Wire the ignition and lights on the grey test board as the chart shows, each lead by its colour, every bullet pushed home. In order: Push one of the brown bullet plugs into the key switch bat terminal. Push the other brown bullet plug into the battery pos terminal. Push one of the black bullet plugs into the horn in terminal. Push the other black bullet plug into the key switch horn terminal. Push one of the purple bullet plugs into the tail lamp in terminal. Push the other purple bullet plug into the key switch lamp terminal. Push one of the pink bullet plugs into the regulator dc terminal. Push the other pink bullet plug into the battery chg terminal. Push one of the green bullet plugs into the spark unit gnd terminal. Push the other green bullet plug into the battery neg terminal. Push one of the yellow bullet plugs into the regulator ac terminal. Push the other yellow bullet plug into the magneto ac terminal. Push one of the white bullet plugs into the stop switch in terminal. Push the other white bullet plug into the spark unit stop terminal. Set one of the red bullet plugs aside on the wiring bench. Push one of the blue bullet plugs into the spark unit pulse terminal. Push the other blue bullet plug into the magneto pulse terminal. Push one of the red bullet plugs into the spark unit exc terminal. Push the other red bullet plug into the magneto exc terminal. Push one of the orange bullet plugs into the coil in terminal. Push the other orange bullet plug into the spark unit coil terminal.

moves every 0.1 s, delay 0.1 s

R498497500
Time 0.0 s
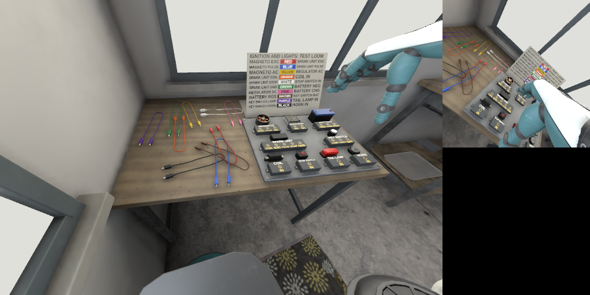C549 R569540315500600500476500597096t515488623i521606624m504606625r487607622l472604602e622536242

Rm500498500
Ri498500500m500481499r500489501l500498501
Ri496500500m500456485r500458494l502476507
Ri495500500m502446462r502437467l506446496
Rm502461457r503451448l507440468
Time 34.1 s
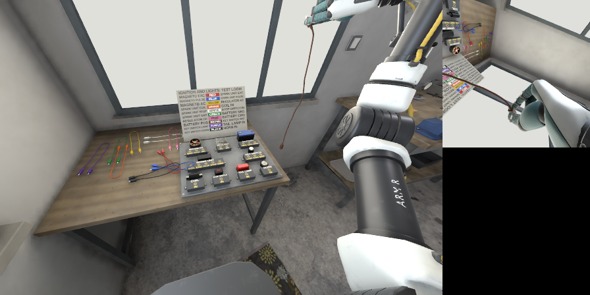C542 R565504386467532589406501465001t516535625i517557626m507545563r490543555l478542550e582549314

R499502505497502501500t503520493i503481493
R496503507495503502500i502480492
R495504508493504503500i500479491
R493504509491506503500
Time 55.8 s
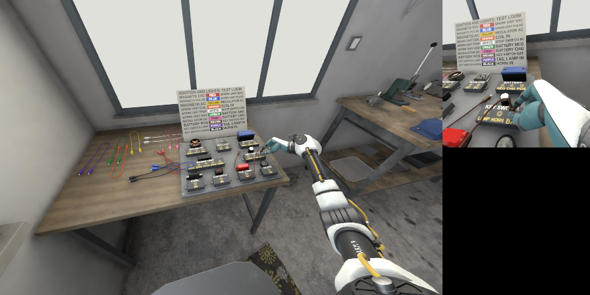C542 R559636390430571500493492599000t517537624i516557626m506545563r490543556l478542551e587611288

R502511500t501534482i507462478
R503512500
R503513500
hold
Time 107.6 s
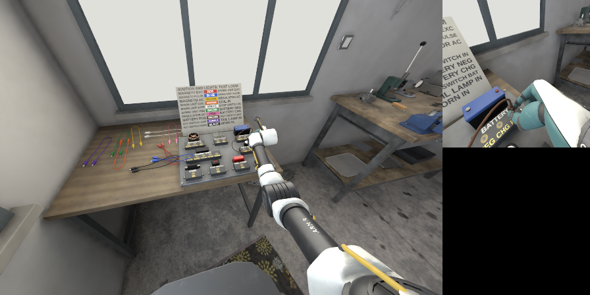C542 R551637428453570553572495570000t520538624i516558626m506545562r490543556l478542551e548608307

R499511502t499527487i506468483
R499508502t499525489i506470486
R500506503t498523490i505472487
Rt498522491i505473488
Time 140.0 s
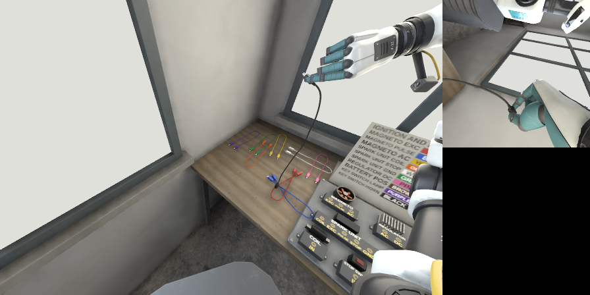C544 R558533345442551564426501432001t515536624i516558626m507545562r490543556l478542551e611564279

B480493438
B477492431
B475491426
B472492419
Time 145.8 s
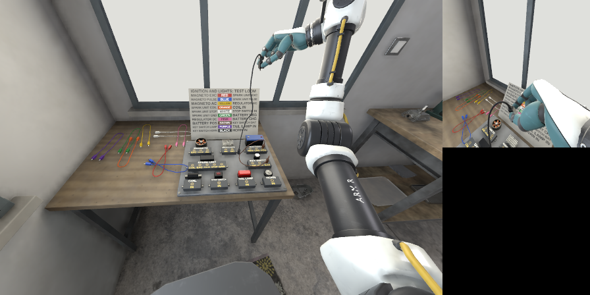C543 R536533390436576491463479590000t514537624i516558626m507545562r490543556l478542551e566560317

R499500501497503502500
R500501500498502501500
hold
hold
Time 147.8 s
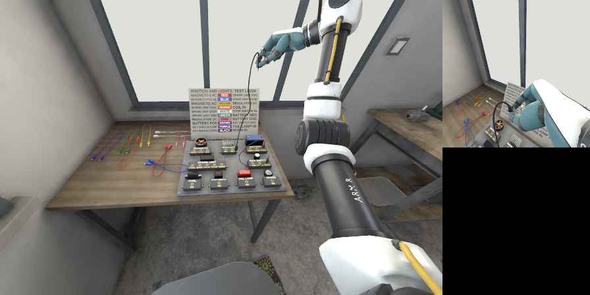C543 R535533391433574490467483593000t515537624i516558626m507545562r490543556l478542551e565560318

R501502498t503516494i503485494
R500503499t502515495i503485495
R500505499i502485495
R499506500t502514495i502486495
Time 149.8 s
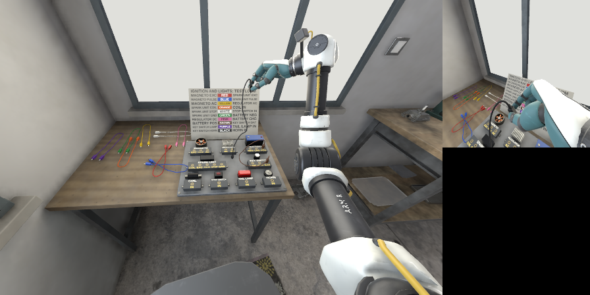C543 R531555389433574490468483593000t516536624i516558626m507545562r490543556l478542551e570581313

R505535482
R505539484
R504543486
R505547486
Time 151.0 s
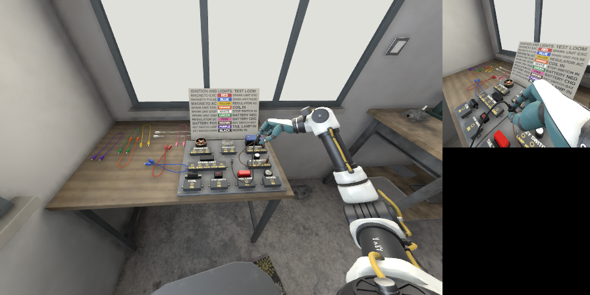C543 R545602365438573473451490587000t516536624i516558626m507545562r490543556l478542551e601599282

R535532465494485498500t502522491i503478491
R528533471495487498500t503524490i503475489
R521534479497490498500t504526488i505473487
R514535486498494499500t503523490i504476489
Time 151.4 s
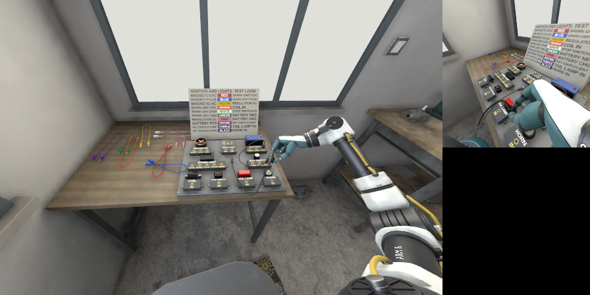C543 R558614350447572456434498575000t516537624i516558626m507545562r490543556l478542551e608594275

R508534492499497499500t502515494i503484494
R504531496t501512496i501487495
R502526498t502512496
R502520499
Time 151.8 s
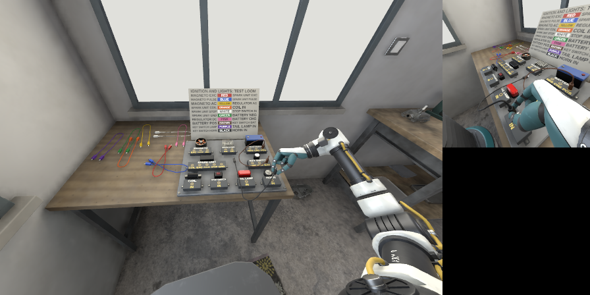C543 R562627347450572451430500571000t515537624i517558626m507545562r490543556l478542551e607598274

R502513499500500500500i502487496
R501508499
hold
hold
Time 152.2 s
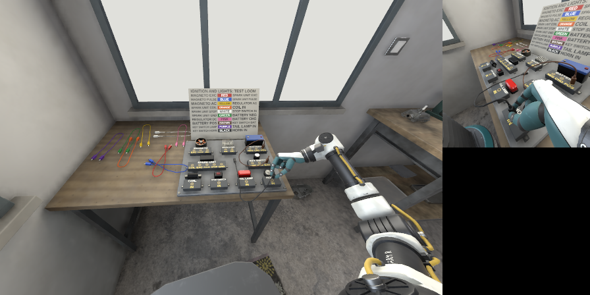C543 R562632347450572451430500571000t516537624i516558626m507545562r490543556l478542551e605601274

hold
R501502499
R500504498t501510497i502489496
R500506498t501509497
R500507498i501490497
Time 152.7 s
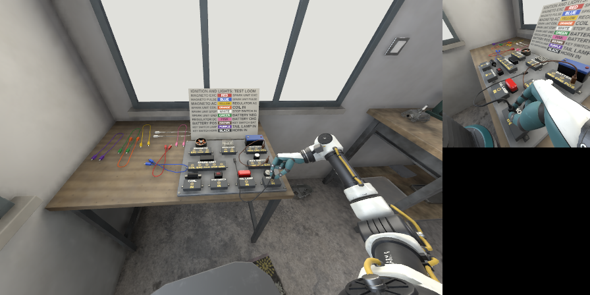C543 R561633346450572451430500571000t516536624i516558626m507545562r490543556l478542551e605602274

R501506499t501509497i501491497
R501504499t501508498i501492498m500500501r500500501l500500501
R501502499
hold
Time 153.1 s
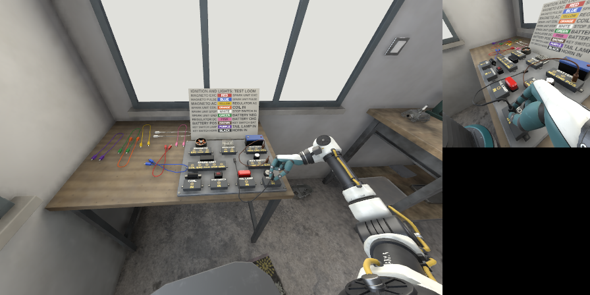C543 R561635346450572451430500571001t516536624i516558626m507545563r490543556l478542551e604602273

Rt501507498m500499501
hold
Rm500500501r500500501l501499501
R502502499t501510497i502489496
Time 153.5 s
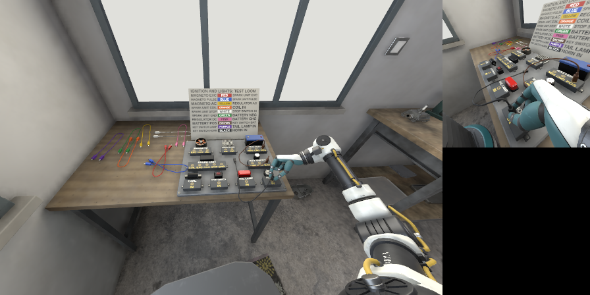C543 R561635346450572451430500571000t516536624i516559626m507544564r490543557l478542551e604603273

R503502499501500501500r499500500l501500500
R504503500502500502500m500500499r499500499l500501499
R505503500503500503500
R504504500t501512496i502488496
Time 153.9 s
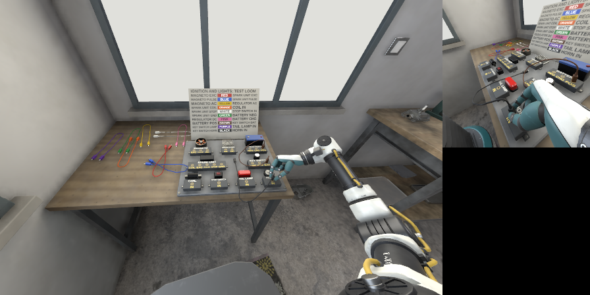C543 R562635346449572453430498571000t516536624i516558626m507545564r490543557l478542552e604602273

Rt500514495i502486495
R503503500t500516494i502484494r500501499
Rt501517493i503482493
R502503499t501519493i504480492
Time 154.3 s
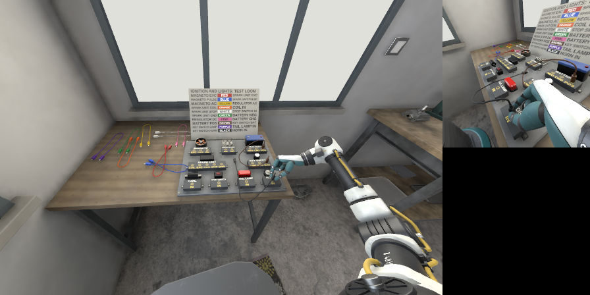C543 R562636347448572453430496571000t516537624i516558626m507545563r490543556l478542551e605602273

Rt501521492i504478491
hold
hold
Rt503521492
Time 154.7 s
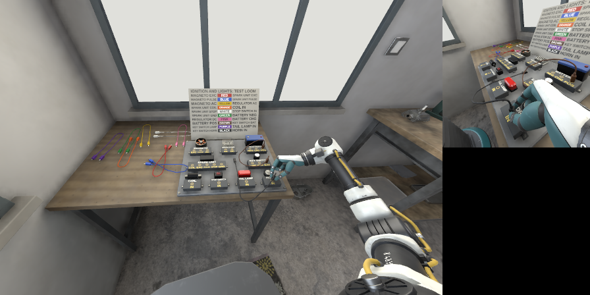C543 R562636347448572453430496571000t515537624i516558626m507545563r490543556l478542551e605602273

Rt503524490i505474489
R502504499t504528487i506471486
R502506498t503529487i506470485
R503507498
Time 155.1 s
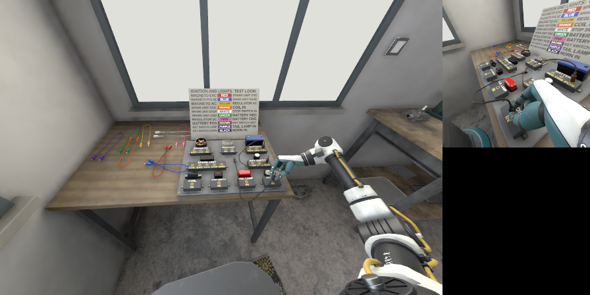C543 R562636347448572454430496571000t516537624i516558626m507545563r490543556l478542551e605602273

R503508497i506470485
hold
hold
hold
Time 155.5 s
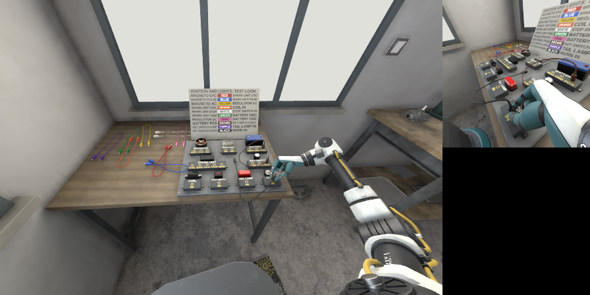C543 R563637347448572454430495571000t516538624i516558626m507545563r490543556l478542551e605602273

R502505498t503526488i505472486
R501504499t502524490i504474488
Rt502523490i504475489
R500503500t502522491i503476490
Rt502521491i503477490
hold
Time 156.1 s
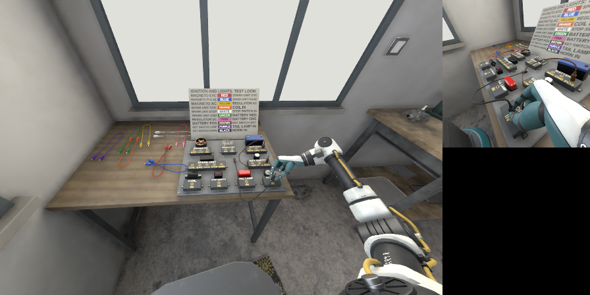C543 R562637347448572454430496571000t516537624i517558626m507545563r490543556l478542551e604603273

Rt502520492i504478491
Rt501520492
hold
R501501499
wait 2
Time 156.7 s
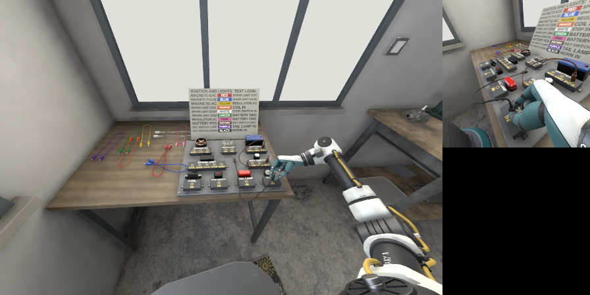C543 R562636347448572453430496571000t516537624i516558626m507545563r490543556l478542551e604603273

hold
R501501499
hold
hold
hold
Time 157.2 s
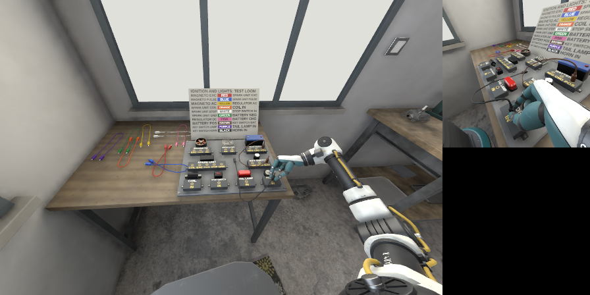C543 R562636347448572453430496571000t516537624i516558626m507545563r490543556l478542551e604603273

Rt501514495i503484494
R502502499t500504499i500495499
R502503499t500499500i500501500
Rt500497500i499503500
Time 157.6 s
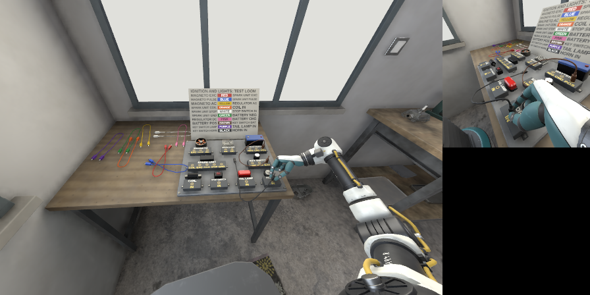C543 R562636347448572453430496571000t516536624i516558626m507545563r490543556l478542551e604603273

Rt500495500i500505499m500500501r500500501
Rt499494500i499505499m500499505r500500503l500500503
Rt499497500i499503499m500499504r500498505l501498505
Rm500497505r500496505l500499503
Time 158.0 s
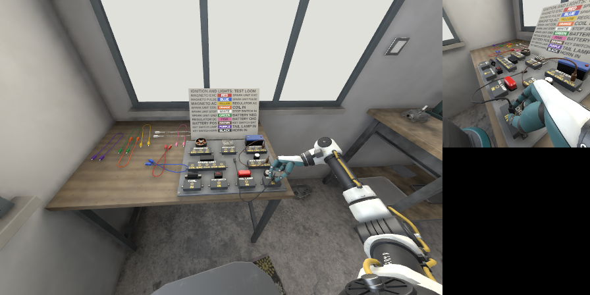C543 R562637347448572453430496571007t515531624i516563626m507544565r490543557l478542552e604603273

Ri500499500m499500506r500498505l501498504
R501500499r500499505
R501498499m500501504r500501503l501499503
R501494499r500500502
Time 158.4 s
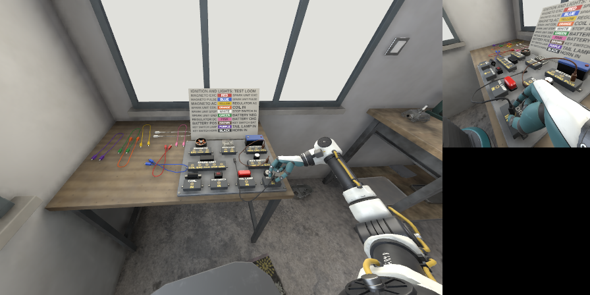C543 R562637347448572453430496571008t515530624i515564625m506543572r490540564l479539557e604603273

R500490498l500500501
R499487498l500500501
R500487498
R501492498
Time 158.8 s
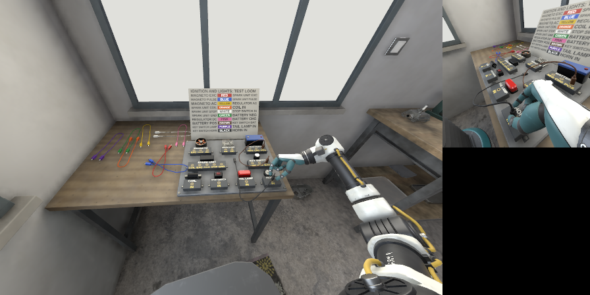C543 R562633346448572454430496571008t515530624i515564625m507543574r490540566l479539559e606601273

hold
R501501499
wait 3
R501502499t500504500i500495500
R501503499
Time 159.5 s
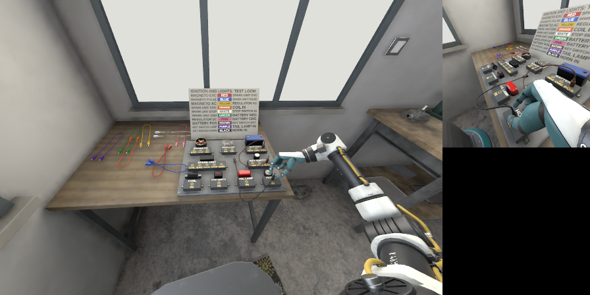C543 R561631346448572453430496571008t515530624i515564625m507543574r490540566l478539560e607600272

R501504498t500504500i501495500
R502504498t501500500i500499500
R502504498t501511497i502488496m499500499r500500499l500500499
R502504499t500503500i500498500m499501500r500501500l501500500
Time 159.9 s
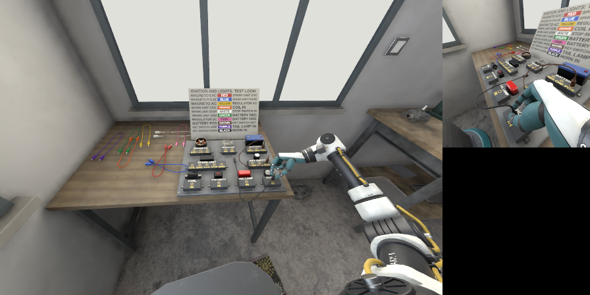C543 R561631346448572453430496571001t515534624i516558626m507543574r490540566l478539560e606600272

R501505499t501511496i502489496m500500499r500500499l501500499
R502506499t502522491i504478490m500500497r500500497l501500497
R502508498t502525488i505474487
R502509498t501522490i504477489m500500497r500500497
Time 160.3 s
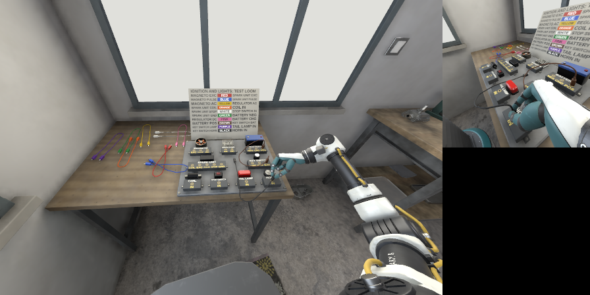C543 R561632346448572454430496571000t517538623i517555625m506543573r490540565l479539558e606600273

R502510497t501520491i504479490m500500497r500500497l501500498
R503512497t500518492i503481491m500500497l501501498
R504513497t500517494i503483493m500500497r500500497l500500498
R503512497t500515494i503484493m500500497l500500498
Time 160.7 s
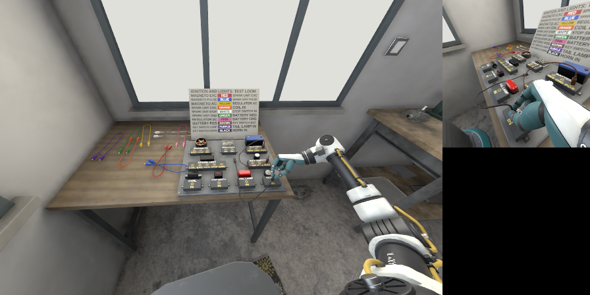C543 R562634346448572454430495571000t517539623i516554625m506544569r490540561l479539555e606601273

Rt500515495i503484494m500500497r500501497l500500498
Rt499513495i502485494m500500497l500501498
Ri501485494
Rt498512496i501486494m500501498r500501499l500501499
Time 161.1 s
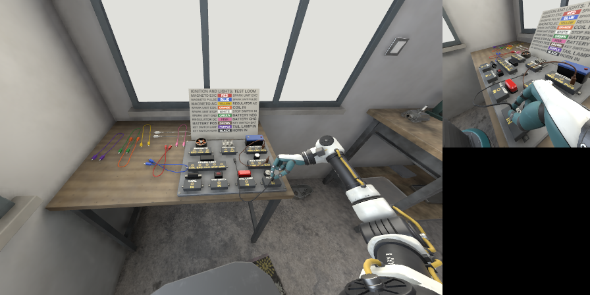C543 R562634347448572454430495571000t519539623i517555625m506544565r490541558l479540552e606601273

Rt499511496l500501499
R502501500500500500500t499512496m500501499r499501499
Rr499501499
Rl500501500
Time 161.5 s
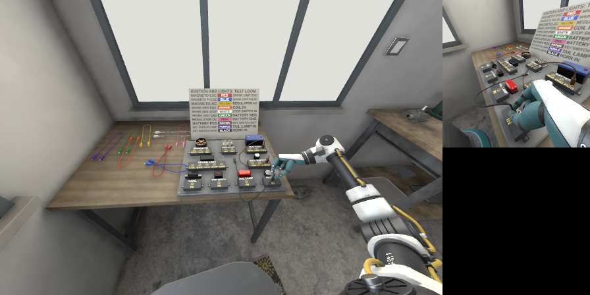C543 R562633347448572454430494571000t517538623i516555625m506545563r490542557l478541551e606601273

hold
hold
R501501499
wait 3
Ri502487495r500501499
Rt499508497i501491497m500500502r500500501l501499501
Rt499499499i500501499m500500504r501497503l501499503
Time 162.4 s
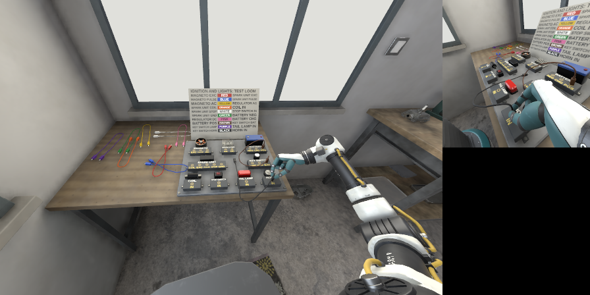C543 R562633347448572454430495571000t517538624i516555625m506545563r490543556l478542551e606601273

Rt498493501i499508501m500497508r501497507l501497506
Rt498492501i499509501m500499508r500499508l501498507
Rt498492501i499508501
Rt500497500i500503500m500500502l500500502
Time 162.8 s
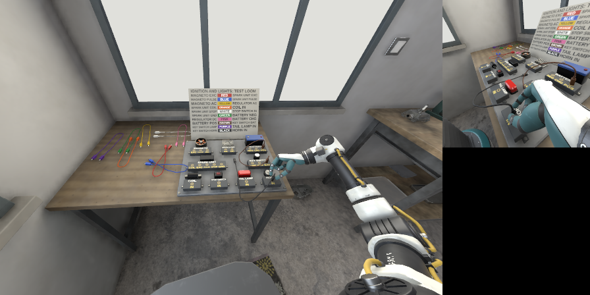C543 R562633347448572454430495571007t515531624i515562626m506543572r490540564l479539558e606601273

Rm500500502r500500501l500500501
hold
R502505498
R504509497
R505506498499500499500
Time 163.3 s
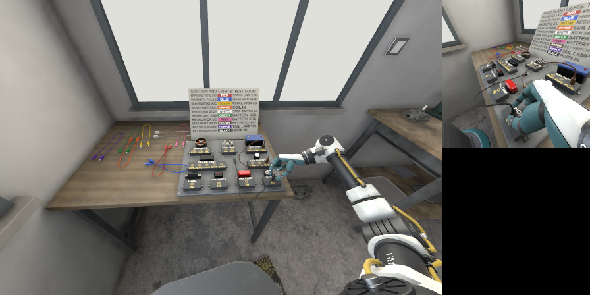C543 R562634346448572454430495571009t515530624i516564625m506544574r490540566l479539560e606601273

R507498502
R508487505
R510479507
R510471508
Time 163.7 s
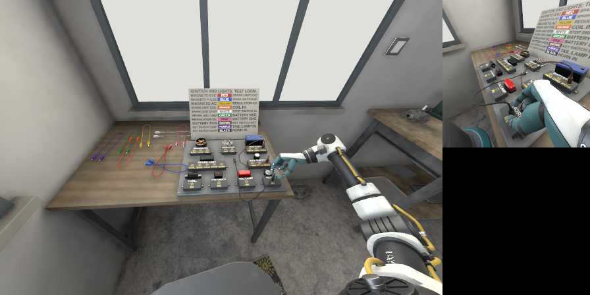C543 R564632348448572453430496571009t515530624i516564625m506544574r490540566l479539560e605601274

R510466508
R509466507
R508469505
R505477503
